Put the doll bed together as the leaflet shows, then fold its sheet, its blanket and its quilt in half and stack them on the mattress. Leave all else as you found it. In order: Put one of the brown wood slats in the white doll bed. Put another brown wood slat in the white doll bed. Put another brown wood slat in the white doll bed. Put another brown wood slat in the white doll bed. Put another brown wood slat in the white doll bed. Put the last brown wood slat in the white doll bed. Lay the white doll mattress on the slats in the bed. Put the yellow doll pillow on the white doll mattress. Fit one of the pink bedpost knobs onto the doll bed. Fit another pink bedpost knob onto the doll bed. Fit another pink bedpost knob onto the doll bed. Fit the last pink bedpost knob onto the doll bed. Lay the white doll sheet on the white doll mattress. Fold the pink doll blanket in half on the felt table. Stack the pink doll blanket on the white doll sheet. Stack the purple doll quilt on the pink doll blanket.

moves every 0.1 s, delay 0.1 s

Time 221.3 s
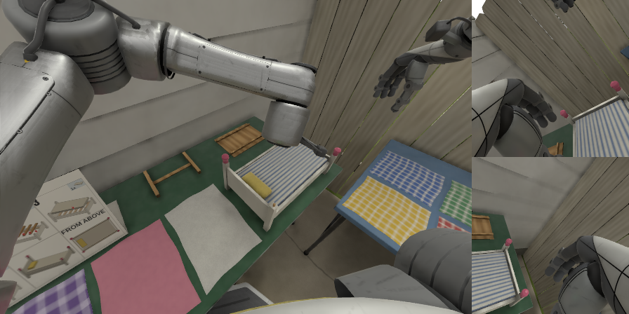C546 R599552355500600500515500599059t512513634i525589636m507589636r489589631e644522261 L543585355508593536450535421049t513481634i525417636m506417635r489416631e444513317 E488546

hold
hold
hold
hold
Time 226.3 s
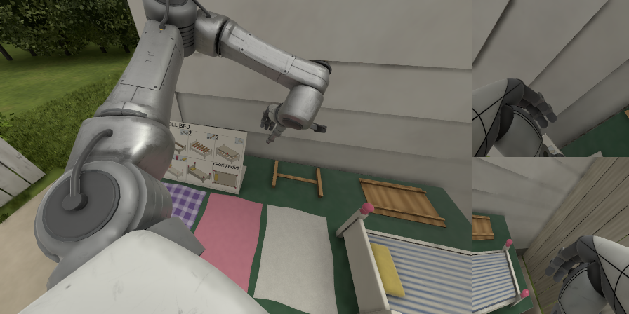C544 R659552221500600500589500546059t512513634i525589636m507589636r489589631e610522129 L526589375477595522494521402047t513480634i525418636m506418635r489417631e462509364 E542544

L461502535499485502500
L462503534499485502500
L462503534498485502500
L461503535498484501500
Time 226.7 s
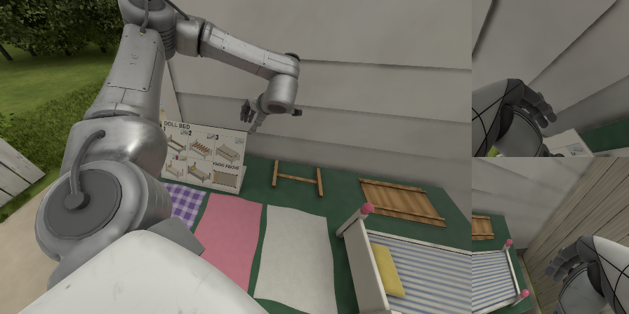C544 R659552221500600500589500546059t512513634i525589636m507589636r489589631e610523129 L512590389471595514514519403047t513480634i525418636m506418635r489417631e450511364 E542544

L461504534498484501500
L461504534499485502500
L461503534499485502500
L462504533498485501500
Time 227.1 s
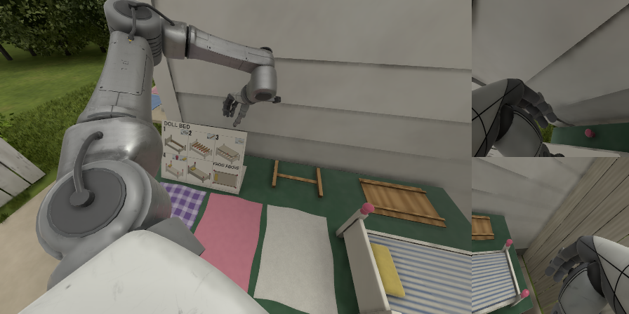C544 R659552221500600500589500546059t512513634i525589636m507589636r489589631e610523129 L493592406466594501540515409047t513480634i525418636m506418635r489417631e441515364 E542544

L462504532498486501500e497506501
L463507529499487502500
L465509526500488501500
L467514521500490501500
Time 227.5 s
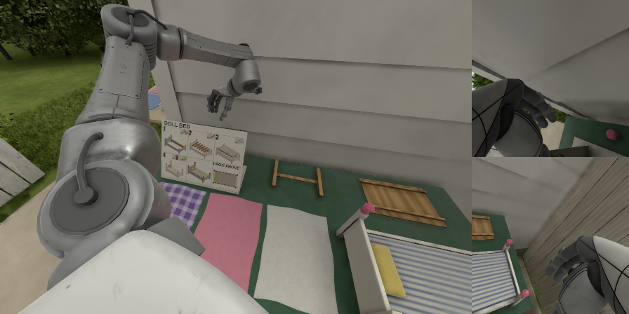C544 R659552221500600500589500546059t512513634i525589636m507589636r489589631e610522129 L476594419465593490558513420047t513480634i525418636m506418635r489417631e438517364 E542544

L469517516500492501500
L473520512500494500500
L478522509500495500500
L486524505500497500500
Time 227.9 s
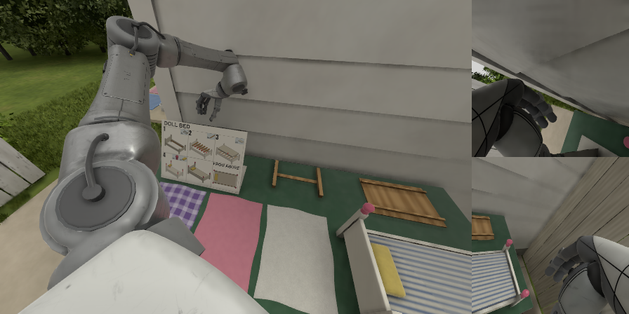C544 R659552221500600500589500546059t512513634i525589636m507589636r489589631e610522128 L464601426466593485568513428047t513480634i525418636m506418635r489417631e436522365 E542544

L493525502
L497526501
L499527499
L500525499
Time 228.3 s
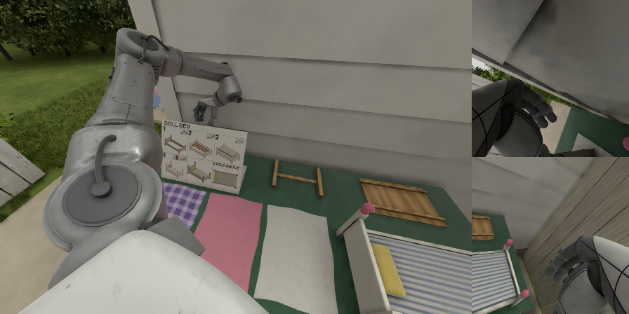C544 R659552221500600500589500546059t512513634i525589636m507589636r489589631e610522129 L459613429466593483570513430047t513480634i525418636m506418635r489417631e438528366 E542544

L500522499
L500517499
L499511499
L499505499
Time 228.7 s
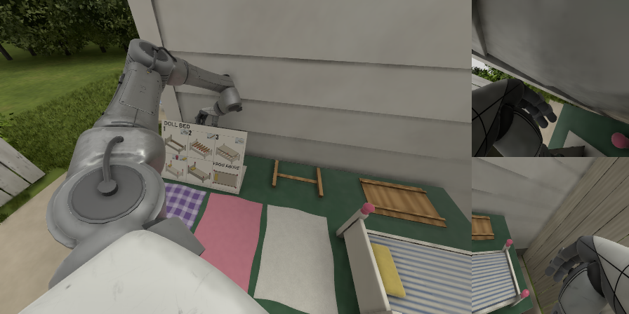C544 R659552221500600500589500546059t512513634i525589636m507589636r489589631e610522128 L459623429466593483570513430047t513480634i525418636m506418635r489417631e440533368 E542544

hold
hold
L500499499500499500500
hold
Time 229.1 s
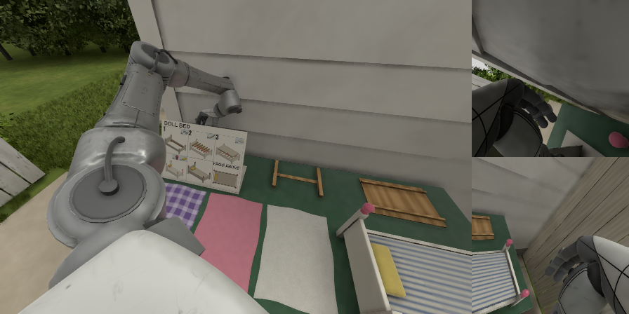C544 R659552221500600500589500546059t512513634i525589636m507589636r489589631e610522128 L459625429466593483571513430047t513480634i525418636m506418635r489417631e441534368 E542544

L499501499
L499504499
L500509499
L500513500
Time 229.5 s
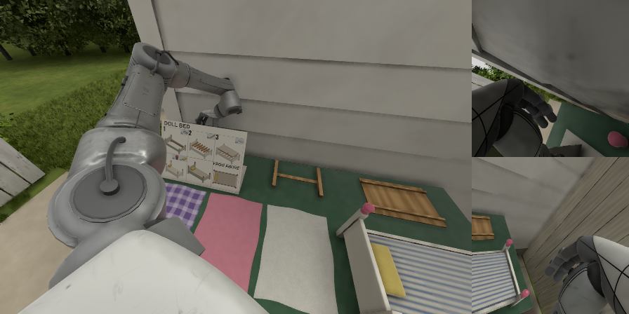C544 R659552221500600500589500546059t512513634i525589636m507589636r489589631e610522129 L459627429466593483571513431047t513480634i525418636m506418635r489417631e441535368 E542544

L500516500
L500517500500499501500
L500518500
L499518500
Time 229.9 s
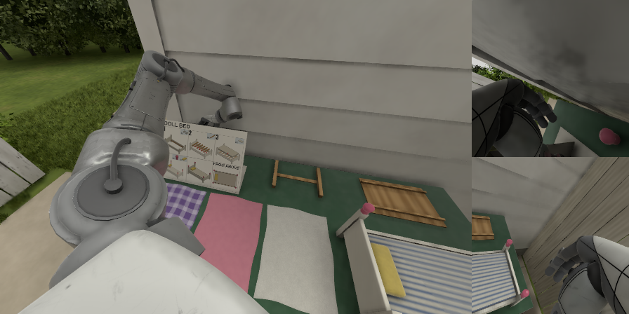C544 R659552221500600500589500546059t512513634i525589636m507589636r489589631e610522128 L460634429466592482572513431047t513480634i525418636m506418635r489417631e444539369 E542544

L500517500500500500500
L499515501
L500512501500499500500
L499509500
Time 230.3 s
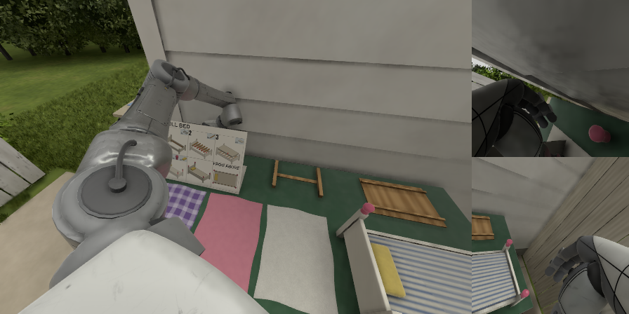C544 R659552221500600500589500546059t512513634i525589636m507589636r489589631e610522128 L460642429465592481572513432047t513480634i525418636m506418635r489417631e447545370 E542544

L500505500500500500500
hold
hold
hold
L499501499
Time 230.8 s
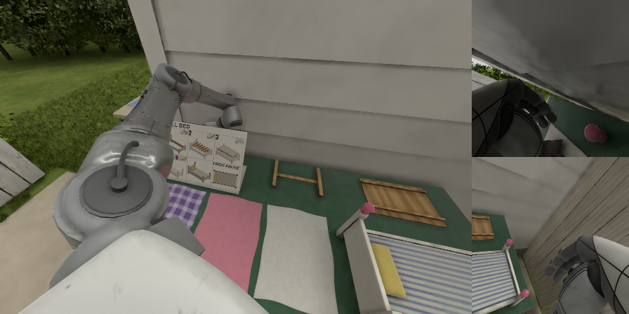C544 R659552221500600500589500546059t512513634i525589636m507589636r489589631e610522128 L460644430465592481572513432047t513480634i525418636m506418635r489417631e449547370 E542544

L499503500500500501500
L500506501
L500507501500500501500
L499507501501500502500
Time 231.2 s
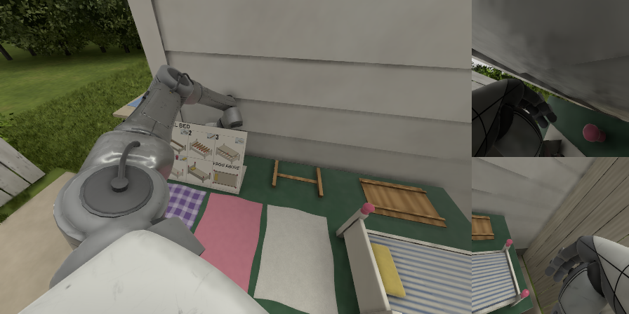C544 R659552221500600500589500546059t512513634i525589636m507589636r489589631e610522129 L460645430465592481572514432047t513480634i525418636m506418635r489417631e450549371 E542544

L500508500502500502500
L500508500502500503500
L499508500502500503500
L500508500503500502500
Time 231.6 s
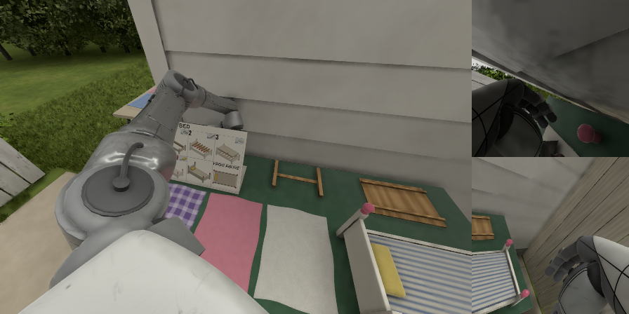C544 R659552221500600500589500546059t512513634i525589636m507589636r489589631e610522128 L460649431461591482572517432047t513480634i525418636m506418635r489417631e453552371 E542544

L499507500503500501500
L499507500503500500500
L499508501
L499508501502500500500
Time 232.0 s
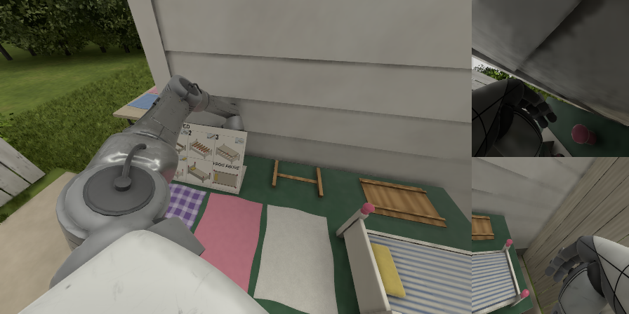C544 R659552221500600500589500546059t512513634i525589636m507589636r489589631e610522128 L460653431460590486571521433047t513480634i525418636m506418635r489417631e455555371 E542544

L499507501503500499500
L498507501503501498500
L498507501502501498500
L499507501502501497500
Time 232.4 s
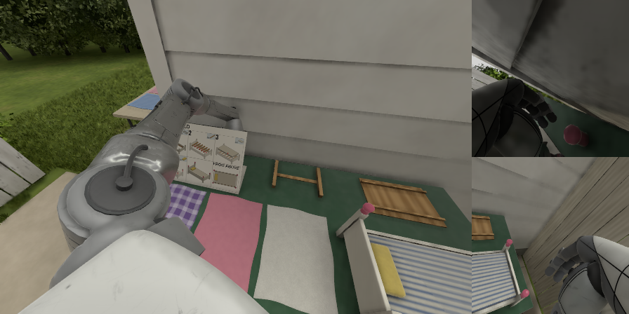C544 R659552221500600500589500546059t512513634i525589636m507589636r489589631e610522128 L459656432461591489572523434047t513480634i525418636m506418635r489417631e456557371 E542544

L499507502503501497500
L499507502503500497500
L499506502502500497500
L499506503502501497500
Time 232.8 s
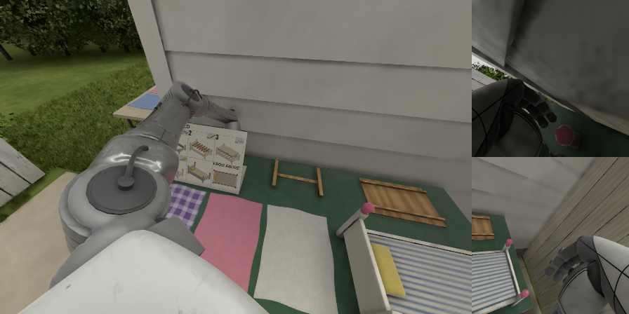C544 R659552221500600500589500546059t512513634i525589636m507589636r489589631e610522128 L459660433464593493572522434047t513480634i525418636m506418635r489417631e455559371 E542544

L499505504502501497500
L500504503
L500503501501500499500
hold
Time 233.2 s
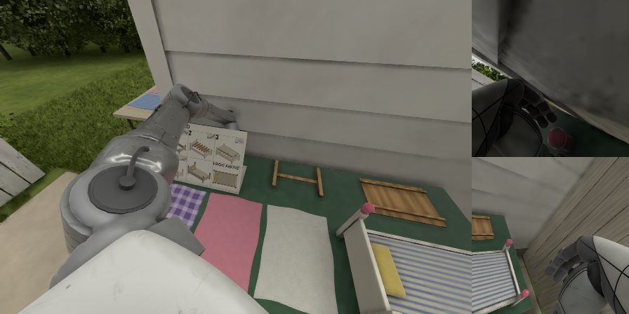C544 R659552221500600500589500546059t512513634i525589636m507589636r489589631e610522128 L459663435468594495572521434047t513480634i525418636m506418635r489417631e455561370 E542544

L499500500
hold
hold
Lt500499500i500503500m500502500r500502500
Lt501495500i500506500m500505500r500505500
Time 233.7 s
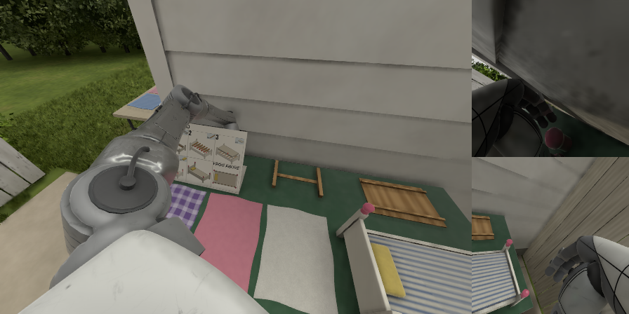C544 R659552221500600500589500546059t512513634i525589636m507589636r489589631e610522128 L459664436468595495572521434046t513480634i525418636m506418635r489417631e455561370 E542544

Li500506500m500505500r500505500
Lt501496500i500506500m500505500r500505500
Lt501496500i500507500m500505500r500505500
Li500507500m500505500r500505500
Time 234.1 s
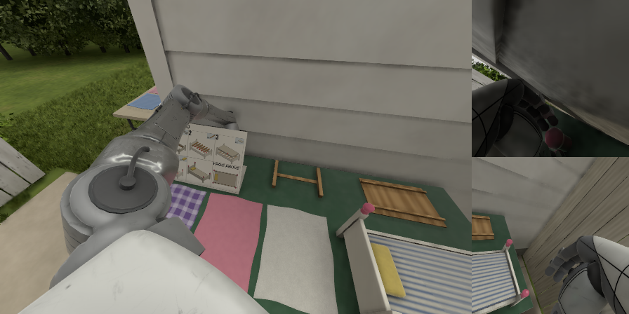C544 R659552221500600500589500546059t512513634i525589636m507589636r489589631e610522128 L459663436468595496572521434034t514475634i525426636m506424635r489423631e455561370 E542544

Lt501496500i500507500m500505500r500505500
Lt501496500i500507499m500505500r500505500
Lt500499500i500502499m500505500r500505500
Lt500501500m500505500r500505500
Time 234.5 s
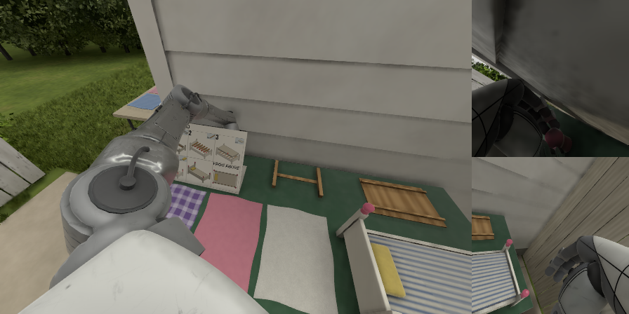C544 R659552221500600500589500546059t512513634i525589636m507589636r489589631e610522128 L459663436468595496572521434025t515472634i525433636m506431635r489430631e455561370 E542544

Lm500505500r500505500
Lt500498500m501500500r500506500
Lt501487498i500505499m500501499
Lt502478494i499510497m500504497
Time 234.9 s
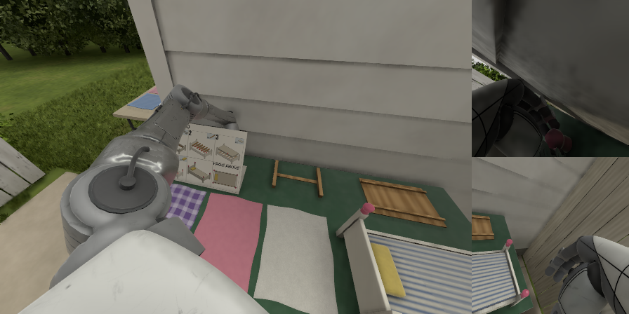C544 R659552221500600500589500546059t512513634i525589636m507589636r489589631e610522128 L459663436468595496572521434025t514474634i525433635m506434636r489436632e455561370 E542544

Lt503473491i498514495m500508496
Lt502476492i498515495
Lt502476492i498516494m500510496r500501500
Lt502476492
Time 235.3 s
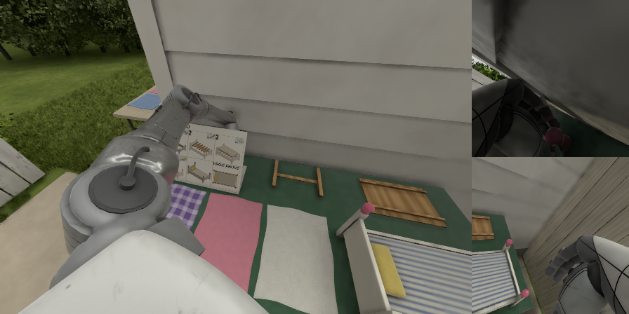C544 R659552221500600500589500546059t512513634i525589636m507589636r489589631e610522128 L459664436468595496572521434021t515469634i525433635m507432635r489438631e455561370 E542544

Lt502476492
Lt502476492
L499497498t502476492
L499495496499500501500t502476492
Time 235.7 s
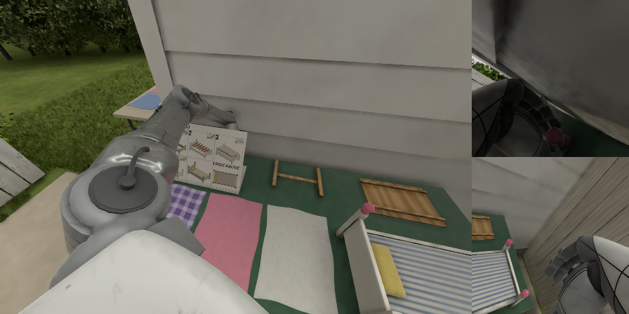C544 R659552221500600500589500546059t512513634i525589636m507589636r489589631e610522128 L459663436468595496572521434020t515470634i526434635m507433635r489439631e455561370 E542544

L500493495498500502500t502475492e506495501
L500491495498499503500t502475492
L500490495498499503500t503475492
L500490495498499503500t503475492
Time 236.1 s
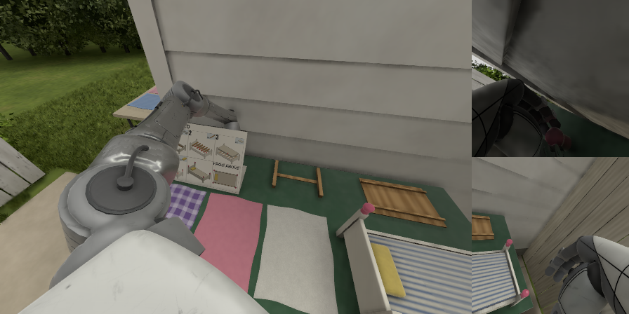C544 R659552221500600500589500546059t512513634i525589636m507589636r489589631e610522128 L459660434465593493572522434020t515470634i526434635m507433635r489439631e456559371 E542544

L500490496497499503500t503475492
L500490497497500503500t503475492
L500490497497500503500t503475492
L500490497497499502500t503475492
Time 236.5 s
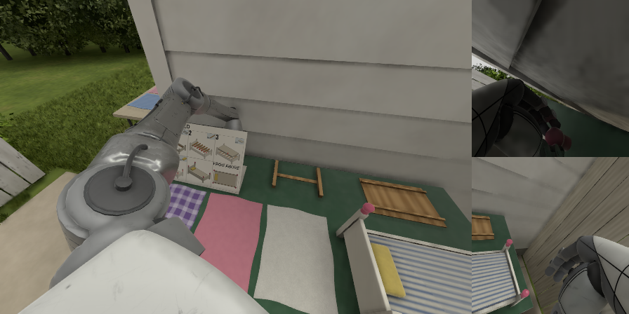C544 R659552221500600500589500546059t512513634i525589636m507589636r489589631e610522128 L460657432462592490571522434020t515470634i526434635m507433635r489439631e456556371 E542544

L500490498498499501500t503475492
L499490498498500501500t503475492
L499489498497500500500t503475492
L499489498497500499500t503475492
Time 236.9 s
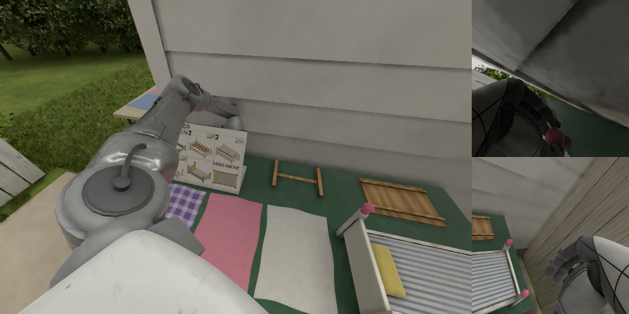C544 R659552221500600500589500546059t512513634i525589636m507589636r489589631e610522128 L460652431460590486571521433020t515470634i526434635m507433635r489439631e456554371 E542544

L499489498497500497500t503475492
L499489498497500497500t503475492
L499489498498500497500t503475492
L499489498499500497500t503475492
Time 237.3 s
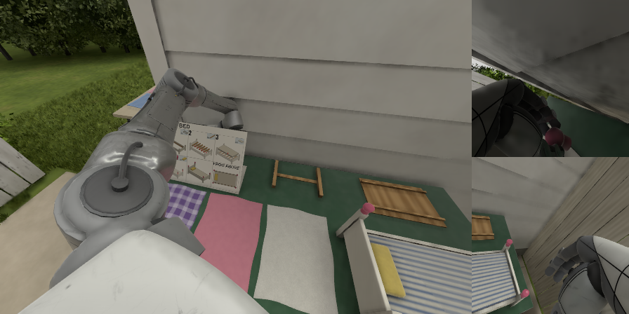C544 R659552221500600500589500546059t512513634i525589636m507589636r489589631e610522128 L460648431462591482572516432020t515470634i526434635m507433635r489439631e453550371 E542544

L499488497t503475492
L499487496500501498500t503475492
L498483497t503475492
L498479497500501499500t503475492i497516495m499509497
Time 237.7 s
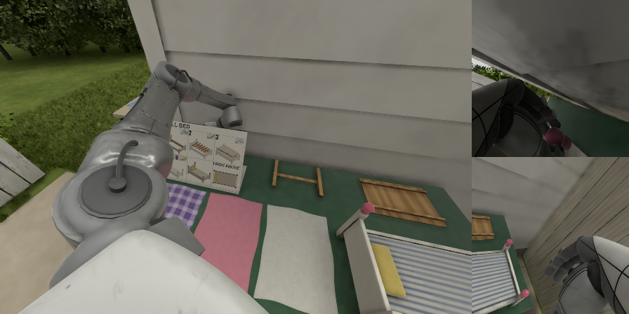C544 R659552221500600500589500546059t512513634i525589636m507589636r489589631e610522128 L460643430465592482572513432020t515470634i526434635m507433635r489439631e449546370 E542544

L499476497t504475492
L499475498
L499475498501500500500
L499477498
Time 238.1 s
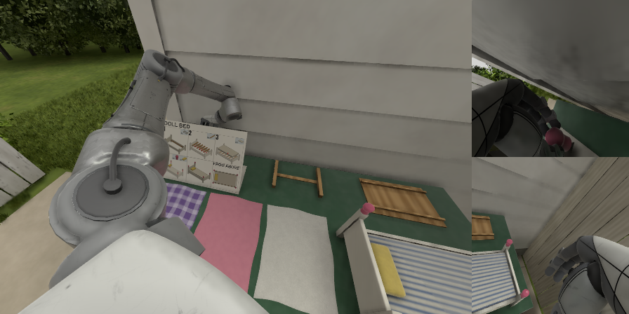C544 R659552221500600500589500546059t512513634i525589636m507589636r489589631e610522128 L459634429466592482571513431020t515470634i526434636m506433636r489439631e444539369 E542544

L499481498
L499486499
L499492500
hold
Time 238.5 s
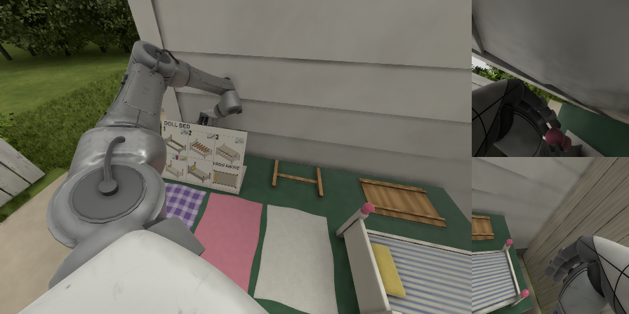C544 R659552221500600500589500546059t512513634i525589636m507589636r489589631e610522129 L459625429466593483571514431020t515470634i526434636m506433636r489439631e442534368 E542544

hold
L499492499500501500500
L499484499
L500476498
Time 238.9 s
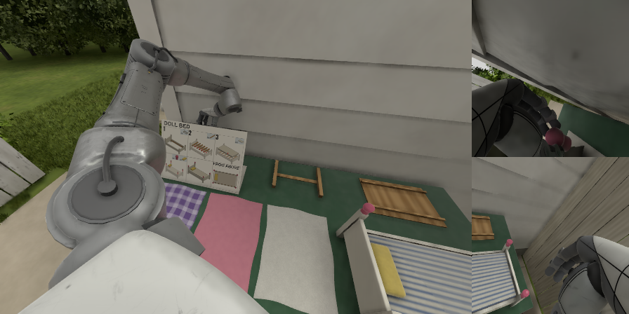C544 R659552221500600500589500546059t512513634i525589636m507589636r489589631e610522128 L459624429466593483571513430020t515470634i526434636m506433636r489439631e441533368 E542544

L500471498
L500468499t504475492i497517494
L501466498
L505466494500501500500
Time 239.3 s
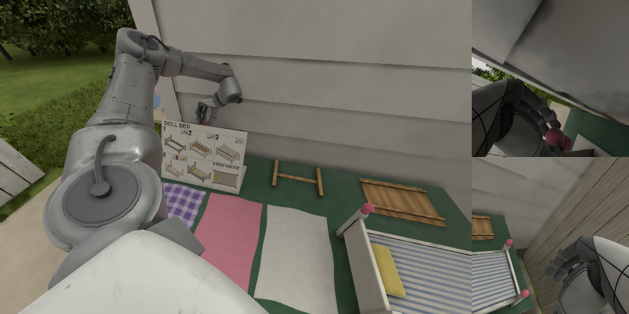C544 R659552221500600500589500546059t512513634i525589636m507589636r489589631e610522129 L460610428466593484570513430020t515470634i526434636m506433636r489439631e438527366 E542544

L510466490501503499500
L515466486501505499500
L519467481501507499500
L524472476501509499500
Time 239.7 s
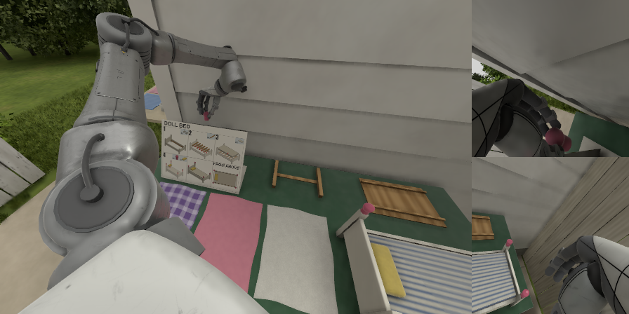C544 R659552221500600500589500546059t512513634i525589636m507589636r489589631e610522129 L465595424467593487566514426020t515470634i526434636m506433636r489439631e434520363 E542544

L528478472500511499500e501486496
L532483467500513499500e503485496
L534487464500515499500e505489498
L535490462500516499500
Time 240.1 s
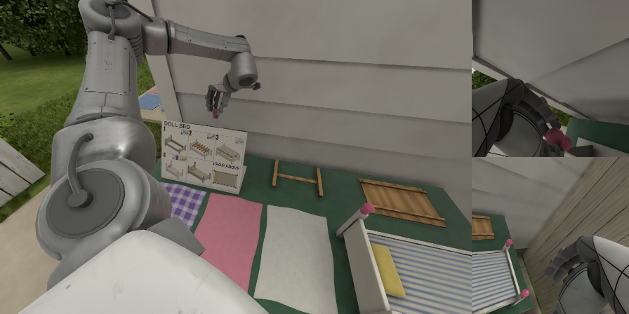C544 R659552221500600500589500546059t512513634i525589636m507589636r489589631e610522129 L476587413467594494554514417020t515470634i526434636m506433636r489439631e432514360 E542544

L536491462499516499500
L536492462499516499500
L536492462500517498500
L536491461500517498500
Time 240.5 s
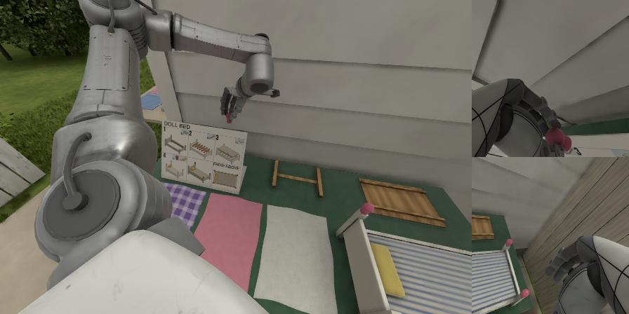C544 R659553221500600500589500546059t512513634i525589636m507589636r489589631e610522129 L494583395468595504529514405020t515470634i526434636m506433636r489439631e435511360 E542544

L536491461499516499500e522489501
L535493462499516499500
L534494462499515499500t504475492i496517493
L532495463499514499500
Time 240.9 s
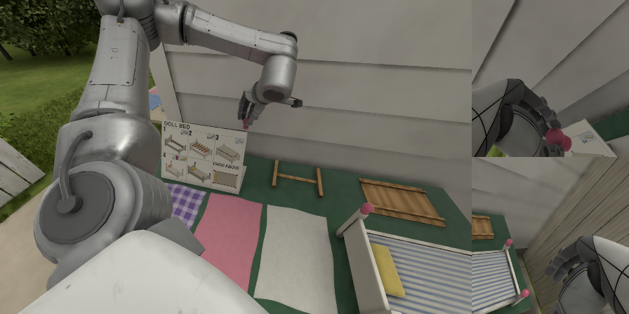C544 R659552221500600500589500546059t512513634i525589636m507589636r489589631e610522129 L510579379471595512505514401020t515470634i526434636m506433636r489439631e443506361 E542544

L531496464499513499500
L530496464499513499500
L530497464499513499500e532491497
L529498464499512499500
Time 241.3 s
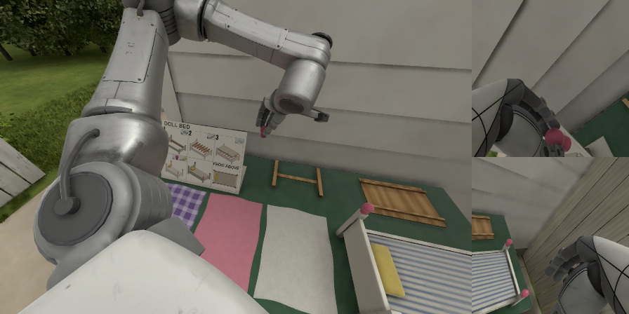C544 R659552221500600500589500546059t512513634i525589636m507589636r489589631e610522129 L524578364475595517485514402020t515470634i524434636m506434635r489439631e456503361 E542544

L529497464499512499500
L529497464498512499500
L529497465498512499500
L529497465499513499500
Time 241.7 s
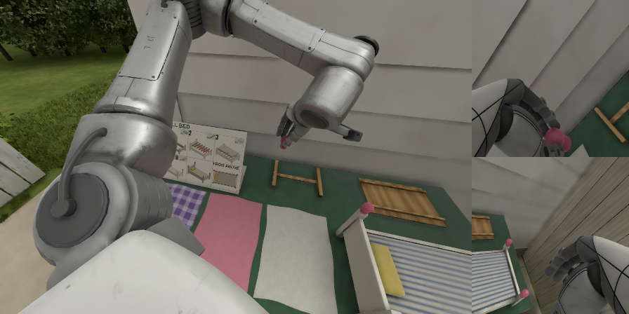C544 R659552221500600500589500546059t512513634i525589636m507589636r489589631e610522129 L536577350478596520470513406020t515470634i524434636m506434635r489439631e471500359 E542544

L528497465499513499500
L528497464499512499500e534494488
L529497464499512499500
L529497465499513499500t504475492
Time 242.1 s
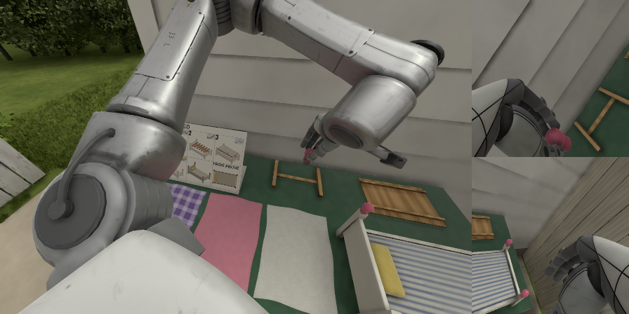C544 R659552221500600500589500546059t512513634i525589636m507589636r489589631e610522129 L552576333484596523450512414020t515470634i524434636m506434635r489439631e486497354 E542544

L528497465499513499500t503475492
L528497466499512498500t503475492
L528497466499512498500t503475492
L529496465499512499500t503475492
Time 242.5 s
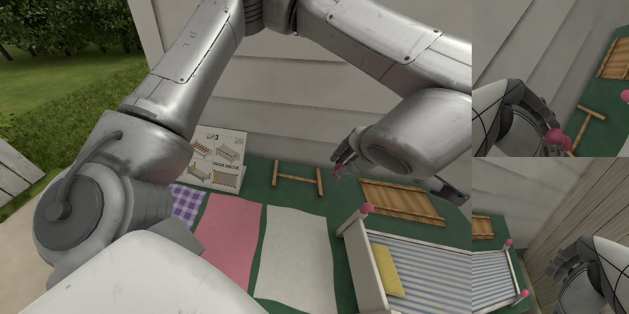C544 R659552221500600500589500546059t512513634i525589636m507589636r489589631e610522129 L565575317489596525435512425020t515470634i524434636m506434635r489439631e500496348 E542544

L528496465499512499500t503475492
L527497467499512499500t503475492
L524498471499511499500t503475492
L517498478499508498500t503475492
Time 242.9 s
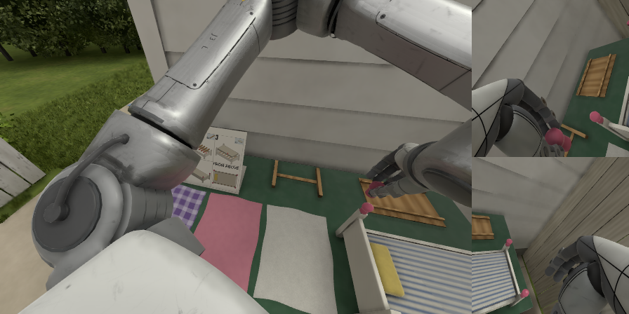C544 R659552221500600500589500546059t512513634i525589636m507589636r489589631e610522129 L578574302494596526423512438020t515470634i524434636m506434635r489439631e512496340 E542544

L511498486499505498500t503475492
L505498494500503499500t503475492
Lt503475492m500508497
Lt503475492
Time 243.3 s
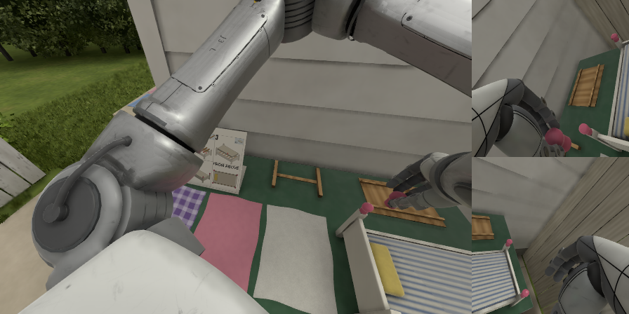C544 R659552221500600500589500546059t512513634i525589636m507589636r489589631e610522129 L583573297497597526419512443020t515470634i524434636m506434635r489439631e517497337 E542544

Lt503475492
Lt503475492
Lt502475492
Lt502475492
L497499500t502475492
Lt502475492
Lt502475492
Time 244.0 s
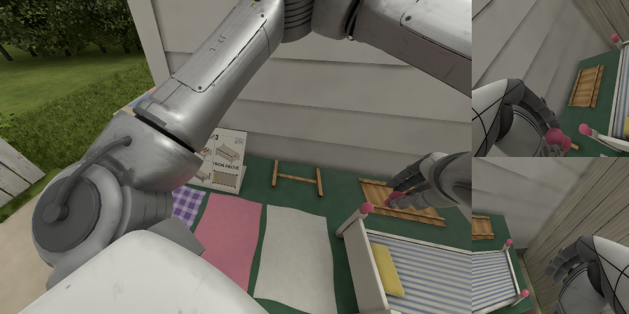C544 R659552221500600500589500546059t512513634i525589636m507589636r489589631e610522129 L583573297497597526419513443020t515470634i524434636m506434636r489439631e517497337 E542544

Lt502475492
Lt502475492
Lt502475492 B499498502
Lt502475492 B494491506
Lt502476492 B488481513
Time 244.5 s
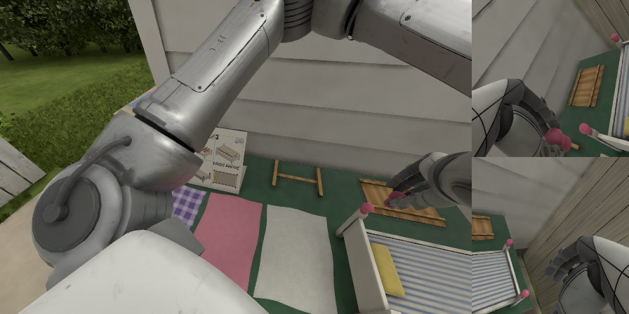C544 R659552221500600500589500546059t512513634i525589636m507589636r489589631e610522129 L583573297497597526419513443020t515470634i524434636m506434636r489439631e517497337 E542544

Lt502476492 B482471520
Lt502475492 B477463525
Lt502475492 B473456530
Lt502475492 B471450534
